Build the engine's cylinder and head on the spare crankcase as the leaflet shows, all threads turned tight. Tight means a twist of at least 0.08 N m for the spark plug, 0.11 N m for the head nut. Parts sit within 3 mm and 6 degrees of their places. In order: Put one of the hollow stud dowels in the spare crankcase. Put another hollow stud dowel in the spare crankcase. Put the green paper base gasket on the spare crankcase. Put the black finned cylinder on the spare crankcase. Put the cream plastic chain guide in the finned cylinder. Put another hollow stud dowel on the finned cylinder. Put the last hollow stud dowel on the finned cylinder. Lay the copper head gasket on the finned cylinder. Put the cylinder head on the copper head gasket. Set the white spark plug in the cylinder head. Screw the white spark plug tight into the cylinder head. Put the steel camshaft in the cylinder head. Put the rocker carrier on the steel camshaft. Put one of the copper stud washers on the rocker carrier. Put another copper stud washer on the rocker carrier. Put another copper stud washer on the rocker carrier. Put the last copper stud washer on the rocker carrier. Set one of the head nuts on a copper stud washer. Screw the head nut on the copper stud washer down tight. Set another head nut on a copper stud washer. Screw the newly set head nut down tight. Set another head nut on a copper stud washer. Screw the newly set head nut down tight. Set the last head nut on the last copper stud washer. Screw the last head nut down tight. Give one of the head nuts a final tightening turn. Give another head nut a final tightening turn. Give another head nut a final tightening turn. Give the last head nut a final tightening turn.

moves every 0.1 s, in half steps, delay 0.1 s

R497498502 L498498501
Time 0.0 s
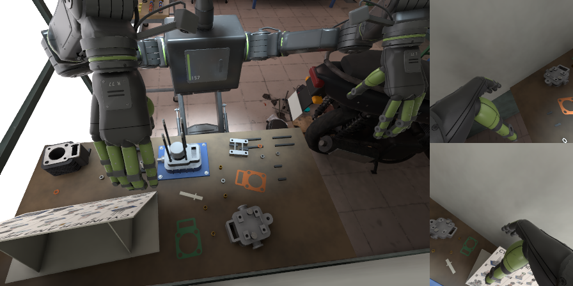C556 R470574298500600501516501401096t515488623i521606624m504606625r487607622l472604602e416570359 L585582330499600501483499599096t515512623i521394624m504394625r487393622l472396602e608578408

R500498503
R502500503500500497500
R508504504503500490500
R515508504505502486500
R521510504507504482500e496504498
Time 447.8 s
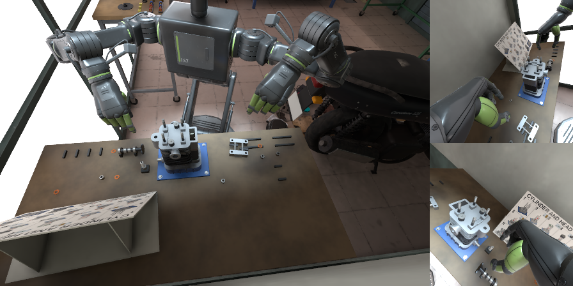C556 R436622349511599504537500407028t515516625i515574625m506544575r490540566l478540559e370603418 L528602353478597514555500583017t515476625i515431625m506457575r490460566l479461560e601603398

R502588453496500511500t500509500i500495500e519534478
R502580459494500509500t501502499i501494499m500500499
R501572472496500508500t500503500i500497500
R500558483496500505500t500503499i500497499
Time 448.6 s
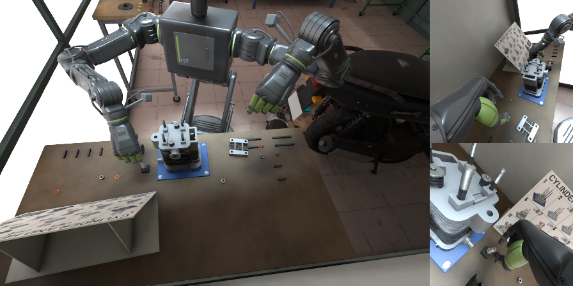C556 R437649337500600500537500407010t515528624i516564625m506543573r490540565l479539558e375615413 L528602353478597514555500583017t515476625i515431625m506457575r490460566l479461560e601604399

Rt500498501l500500501
hold
hold
Ri499501500
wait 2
R497504500498500501500
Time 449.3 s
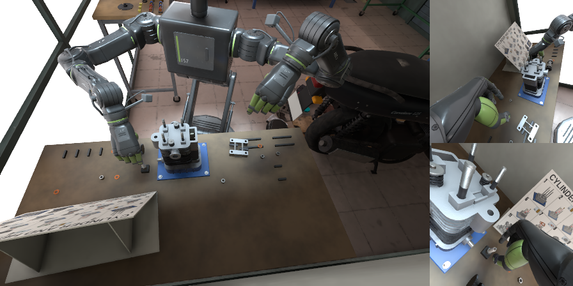C556 R437649337501600500537500407014t515526625i515567625m506543575r490540566l479539559e375615413 L528602353478597514555500583017t515476625i515431625m506457575r490460566l479461560e601604399

R496512495
R496524495497500500500
R498530497
R497530500
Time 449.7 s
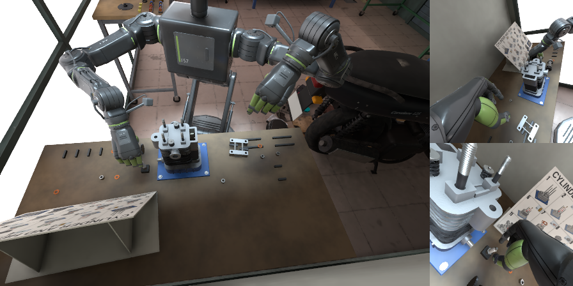C556 R436653336500600499537499407014t515526625i515568625m506543575r490540566l479539559e375616413 L528602353478597514555500583017t515476625i515431625m506457575r490460566l479461560e601604399

R498526501t500506500i500495500
R498518501
R498512501t500506500i500494500
R500506503t500505500i501494500
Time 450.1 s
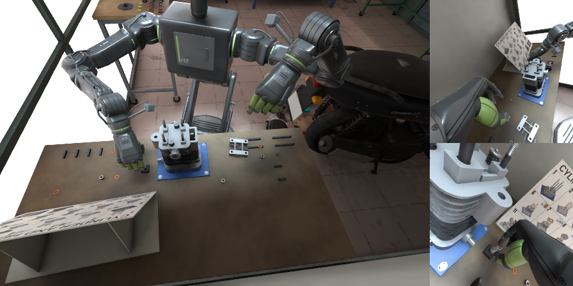C556 R436659335500600498537498407007t515531625i515564626m506543575r490540566l479539559e375620414 L528602353478597514555500583017t515476625i515431625m506457575r490460566l479461560e601604399

Rt500505500i501494500
Rt500505500i501494500
Rt500506500i501494500
Rt500505498i500495498m500500499
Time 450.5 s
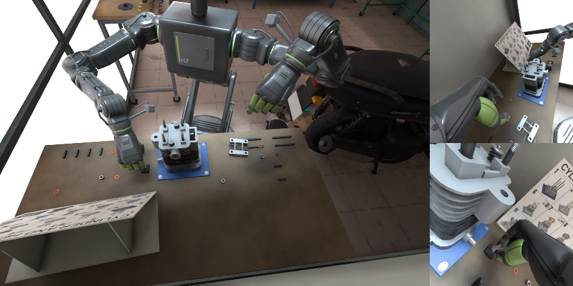C556 R436659335500600498537498407001t515535625i516558626m506543575r490540566l479539559e375620414 L528602353478597514555500583017t515476625i515431625m506457575r490460566l479461560e601604399

Rt501511496i501489496m500500497r500500498l500500498
Rt502517493i503483493r500500497
Rt502517493i503483493m500500497l501500497
Rt502518494i503482493m500500497r500500497
